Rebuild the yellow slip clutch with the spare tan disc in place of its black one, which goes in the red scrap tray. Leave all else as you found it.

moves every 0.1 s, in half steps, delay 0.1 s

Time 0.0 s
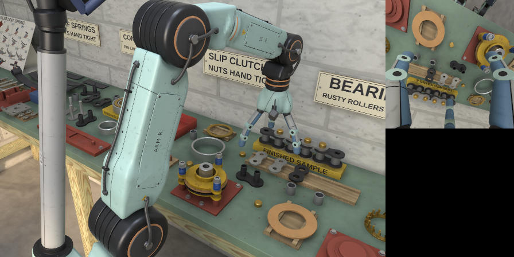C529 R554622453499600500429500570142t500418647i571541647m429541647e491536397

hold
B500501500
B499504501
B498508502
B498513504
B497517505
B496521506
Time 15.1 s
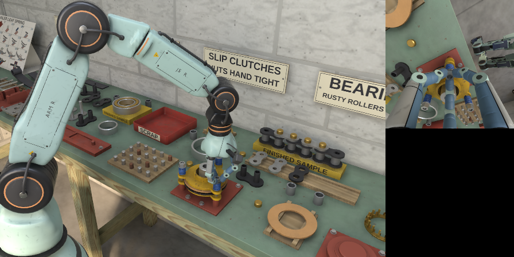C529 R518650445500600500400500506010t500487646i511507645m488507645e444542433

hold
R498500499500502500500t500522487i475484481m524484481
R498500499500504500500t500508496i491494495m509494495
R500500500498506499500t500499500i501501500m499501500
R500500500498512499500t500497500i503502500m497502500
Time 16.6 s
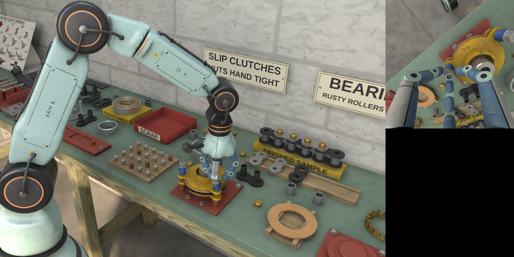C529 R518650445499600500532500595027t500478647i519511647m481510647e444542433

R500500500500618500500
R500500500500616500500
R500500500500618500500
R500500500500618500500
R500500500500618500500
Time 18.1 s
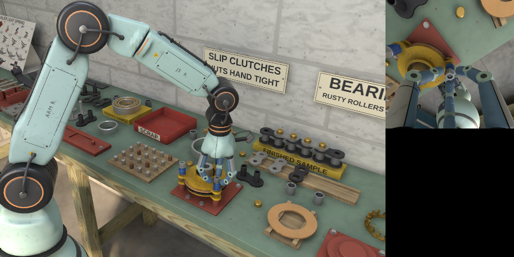C529 R518650445499600500473500404027t500478647i519511647m481510647e444542433

hold
hold
R500500500500548500500t500505500i495497500m504498500
R500500500500590500500
R500500500500570500500t500505500i495497500m505498500
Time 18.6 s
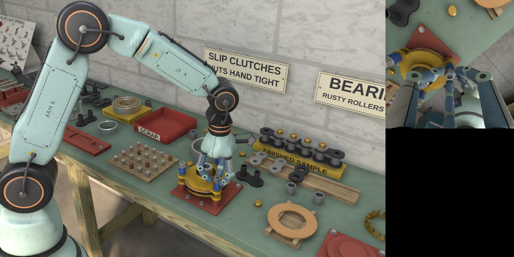C529 R518650445499600500442500418020t500482647i515509647m484509647e444542433

R500500500500526500500t500505500i495497500m505498500
R500500500500486500500t500505500i499500500m505497500
R500500500500456500500t500501500m505497500
R500500500500434500500t500504498i494496497m504497497
R500500500500420500500t500508495i488491493m510495493
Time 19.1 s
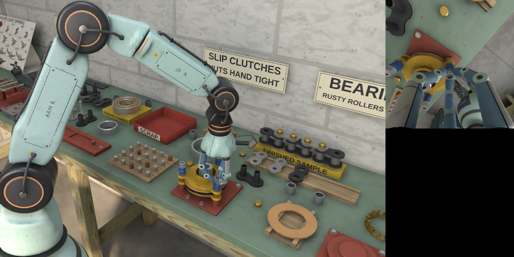C529 R518649445499600500451500413014t500485647i514509647m487507648e444542433

R500500500500404500500t500513493i483489490m515493490
R500500500500390500500t500513493i483488489m517493490
R498500499500384500500i485489491
R498500499500384500500
R500500500499384502500
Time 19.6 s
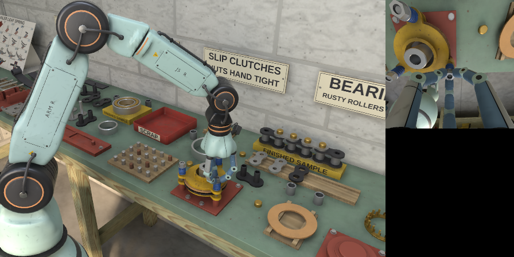C529 R518649445500600500555500416011t500486646i512507646m488506646e444542433

R500500500499384502500
R500500500499384502500
R498500499499384502500
R498500499499382502500
R500500500501382503500
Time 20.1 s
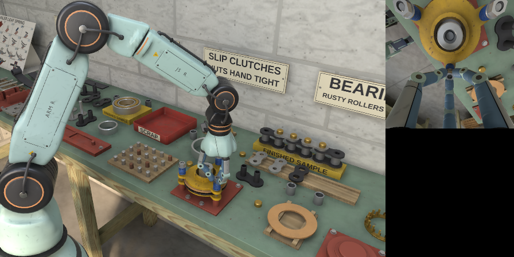C529 R518649445500600499600500500011t500486646i511507646m488506646e444542433

R500500500499382502500
R498500499500384500500i486489491m518494490
R497500501500384500500
R498500499500384500500
R498500499499382502500
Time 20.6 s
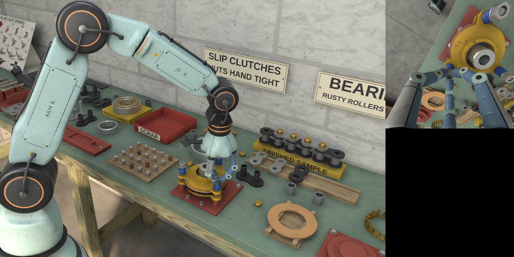C529 R518649445500600500534500594011t500486646i511507646m488506646e444542432

R497500501497382501500
R497500501500384500500
R498500499500382500500
R498500499500382500500
R498500499500382500500
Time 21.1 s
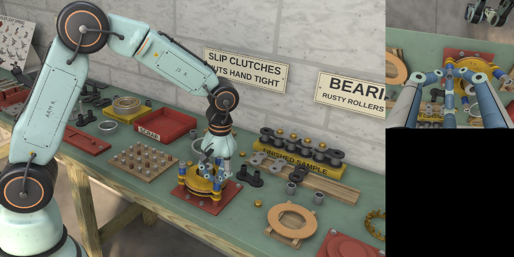C529 R518649445499600500431500573011t500486646i512506646m488506646e444542433

R498500499500382500500
R498498499500390500500
R498500499500434500500
R500500500500476500500
hold
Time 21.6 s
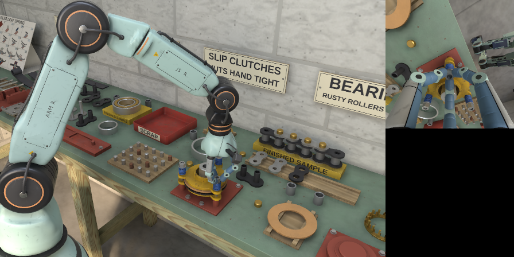C529 R518649445499600500400499507011t500486646i512506646m488506646e444542433

hold
R498498499500504500500t500510495i489492494m513495493
R498498499500512500500t500503498i496497498m505498498
R500500500500552500500t500499500i501501500m499501500
R500500500501594498500t500497500i502502500m497502500
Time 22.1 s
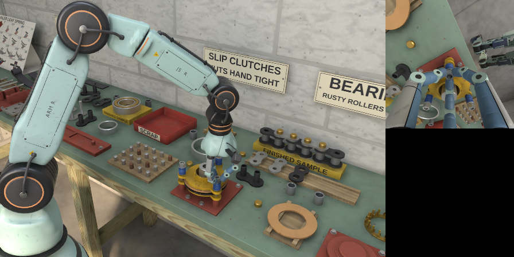C529 R518649445499600500401499515013t500485646i513506646m488507646e444542433

R500500500501614498500t500496500i503503500m496502500
R500500500500616500500t500494500i505504500m494503500
R500500500500618500500i504504500
R500500500500618500500t500498500i502502500m497501500
R500500500500620500500m499500500
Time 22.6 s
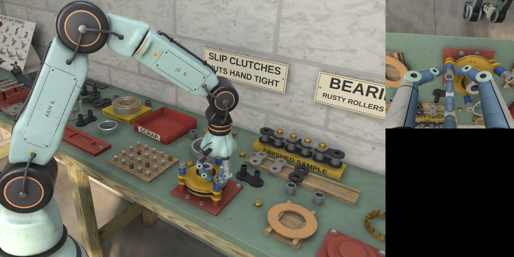C529 R518649445500600500466500594027t500478647i518510646m482511647e444542433

R500500500500618500500t500501500
R500500500500618500500
R500500500500616500500
R500500500500616500500
R500500500500618500500
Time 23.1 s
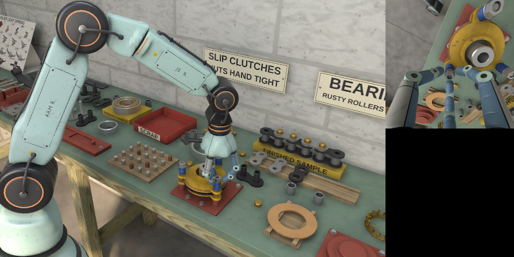C529 R518649445500600500577500564027t500479647i518511646m481511647e444542433

R500500500500618500500
R500500500500618500500
R500500500500616500500
R500500500500618500500
R500500500500616500500
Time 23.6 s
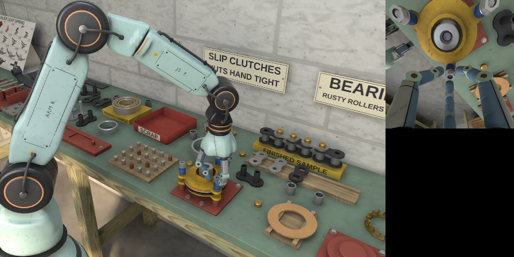C529 R518649445499600500595501469027t500479647i518511646m481511647e444542433

R500500500498616499500
R500500500498618499500
R500500500501618498500
R500500500501618498500
R500500500500608500500
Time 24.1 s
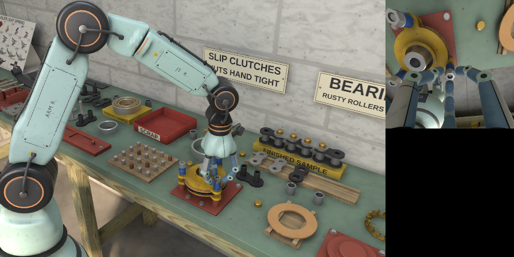C529 R518649445500600500514500401027t500479647i518511646m481511647e444542433

R500500500500566500500
R500500500500526500500
hold
hold
R500500500500548500500t500505500i496498500m504498500
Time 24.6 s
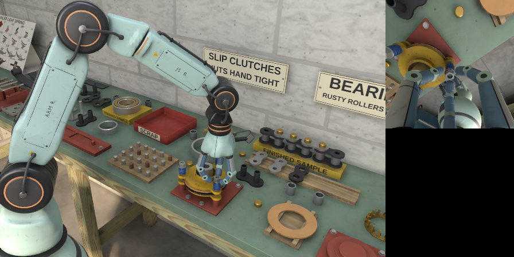C529 R518649445499600500473500404027t500479647i518511646m481511647e444542433

R500500500500594500500
R500500500498590499500t500505500i496498500m504498500
R500500500498560499500t500505500i496498500m505498500
R500500500500510500500t500501500i496497500m504498500
R500500500500466500500t500499500i499500500m505497500
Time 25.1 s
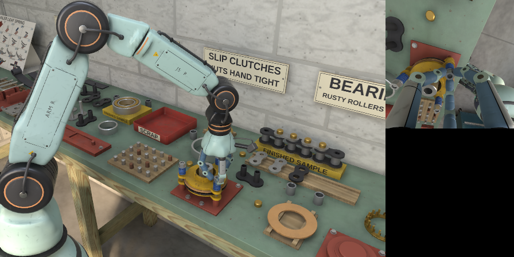C529 R518649445500600499423499436015t500485647i514508647m486508647e444542433

R500500500500438500500t500502499i499499499m501499499
R500500500500420500500t500507497i493496496m506497496
R500500500500406500500t500512495i488492493m511495493
R500500500500394500500t500514493i483489490m517492490
R500498500500388500500i484489490
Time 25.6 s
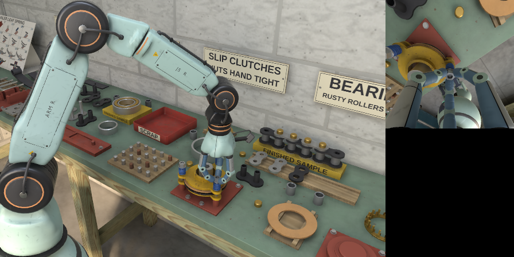C529 R518649445500600499494499400012t500486646i512508646m488506646e444542433

R500498500499390502500
R500498500499390502500
R500498500502390501500i485488490
R500498500502388501500
R500498500500390500500
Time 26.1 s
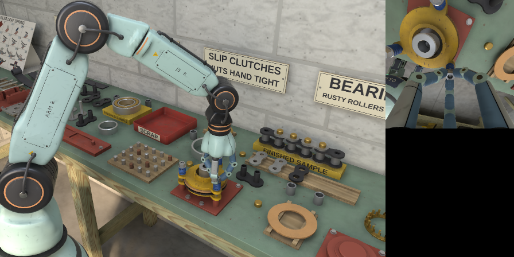C529 R518649444500600500577500437011t500486646i512508646m488506646e444542433

R500498500500390500500
R500498500499388502500
R499498502499388502500
R499498502500388500500
R497498501500390500500
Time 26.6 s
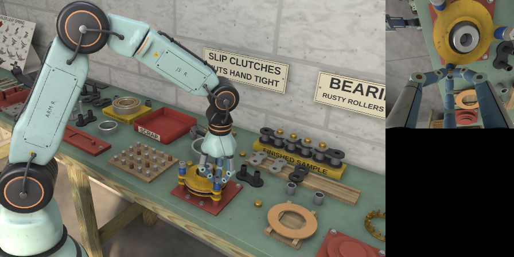C529 R518649444499600500593501536011t500486646i512508646m488506646e444542433

R497498501500388500500
R497498501499390502500
R497498501499388502500
R497498501500388500500
R498498499500388500500i486488491m517494491
